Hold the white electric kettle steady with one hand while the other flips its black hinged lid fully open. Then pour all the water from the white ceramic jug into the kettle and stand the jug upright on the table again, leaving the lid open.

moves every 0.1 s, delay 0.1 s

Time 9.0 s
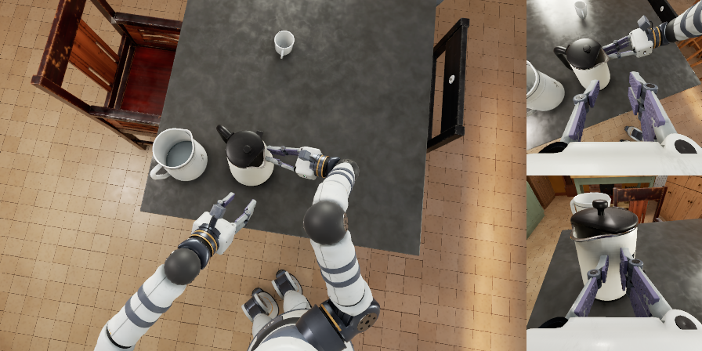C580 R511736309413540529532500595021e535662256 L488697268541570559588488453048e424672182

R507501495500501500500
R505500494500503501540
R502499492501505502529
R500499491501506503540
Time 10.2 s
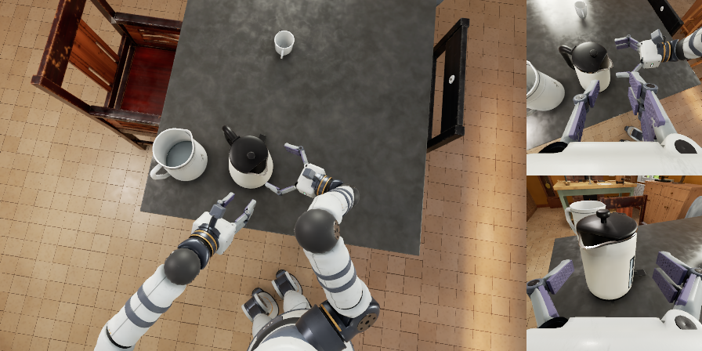C580 R513735301417533545547500588120e530661251 L488697268541570559588488453048e424672182

hold
hold
R495501501
R488501503
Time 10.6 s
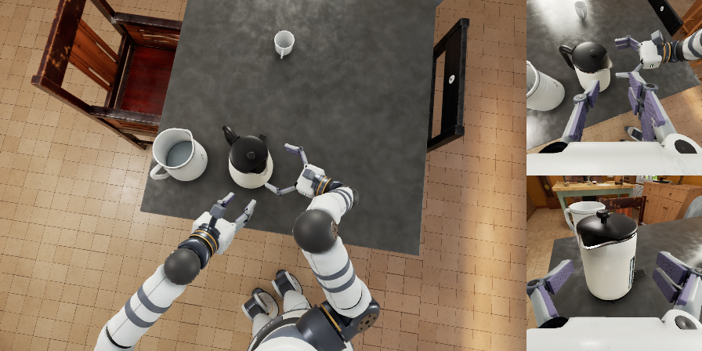C580 R513735301417532545548500588120e529661251 L488697268541570559588488453048e424672182

R477502506
R469503508
R467504509
R472504509
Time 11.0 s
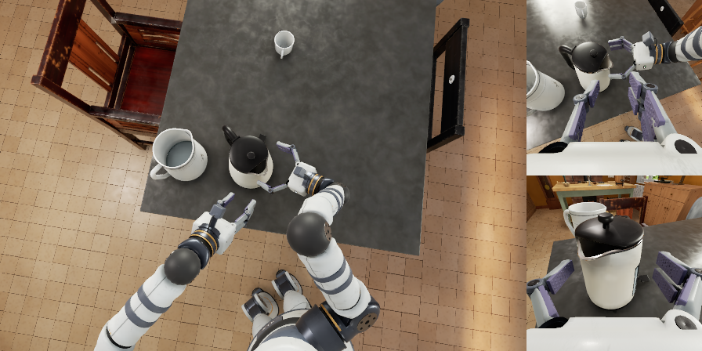C580 R505736303417532545547500588120e525662249 L488697268541570559588488453048e424672182

R481503507
R489503504
R495502502
hold
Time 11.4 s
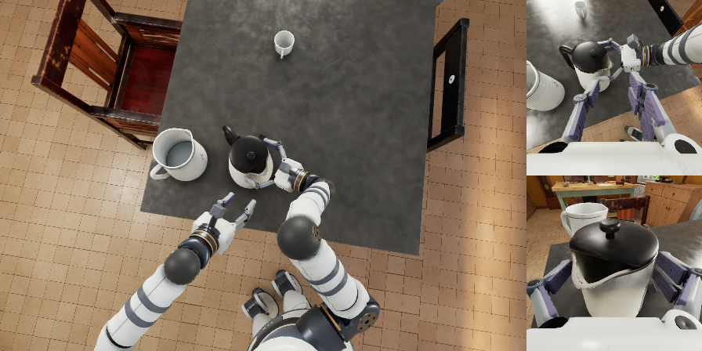C580 R496737306417532545547500588120e521664248 L488697268541570559588488453048e424672182

hold
R501500500499500500460
R501500500499500500460
R500499500500500500460
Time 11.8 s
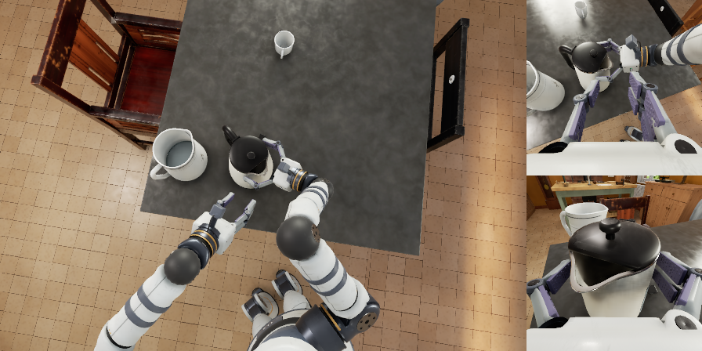C580 R496737306417533545548500588120e521664248 L488697268541570559588488453048e424672182

hold
hold
R500500500500500500460
R500500500500500500490
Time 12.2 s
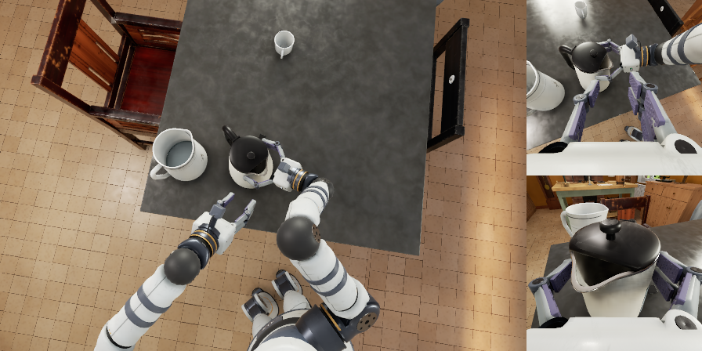C580 R496737306417533545547500588115e521664247 L488697268541570559588488453048e424672182

R501500500500499500490 L501501502
R501500500500497500490 L501502505500499500500
R501500500500494500500 L503504511500498499500
R502500500500491500500 L504506516500497499500
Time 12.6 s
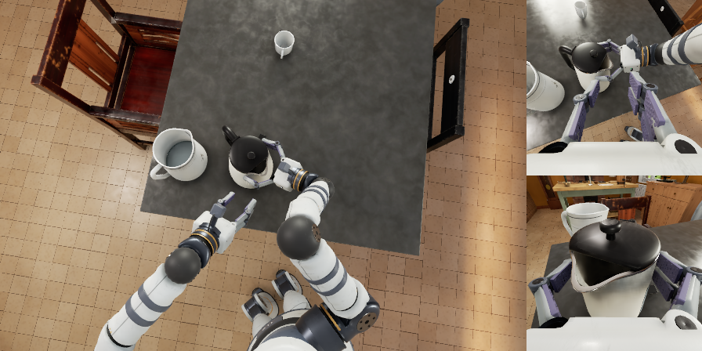C580 R496737306416533543546500589115e522664248 L488697268541570559588488454048e425672182

R502500499500488500500 L506509522500496498500
R503500499500487500500 L507510527500495498500
R504500499501486500500 L508512532500494498500
R504501499501486500500 L510513536500493498500
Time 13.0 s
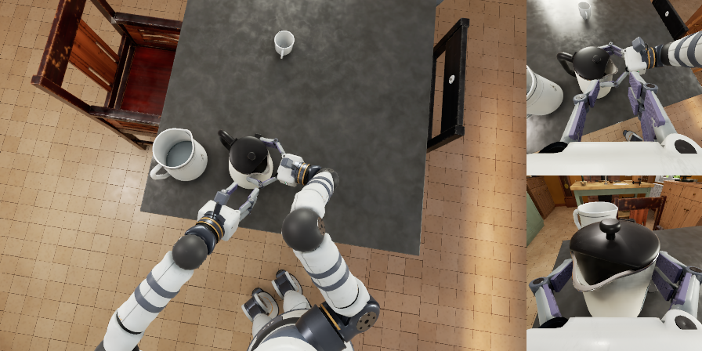C580 R497737306411533530533501595115e524666252 L490700276539569560590486458048e429674188

R504501499501485500500 L511514538500492498500
R503501500501486500500 L511514537500492499500
R503501499501485500490 L509514534500492500500
R502501499501485500490 L508514529500493500500
